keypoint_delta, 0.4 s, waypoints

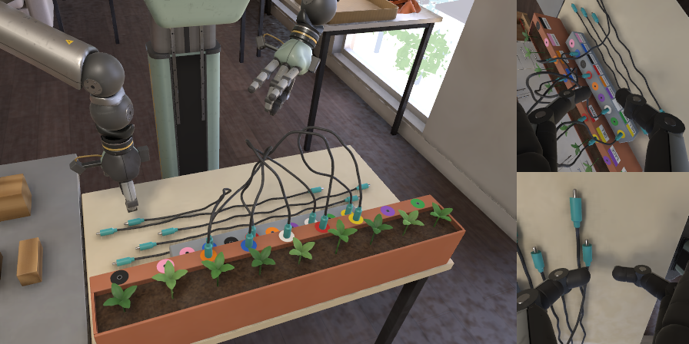R -249 654 659, -1 100 -1, -45 0 89, 22, tips 0 -23 129, 23 100 132, 0 18 130, -23 102 130. L 61 462 778, -37 78 -51, 30 62 73, 28, tips 0 24 145, 23 -100 132, 0 -21 146, -23 -102 129. Base. Camera 711, 4 64 77, 100 -7 0

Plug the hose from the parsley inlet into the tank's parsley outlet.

R506526486501500496497501504t500501500i500504497m500502500r500501499 L500500500501503504498497497t500500500i500498497m500499500r500499500 B500500500
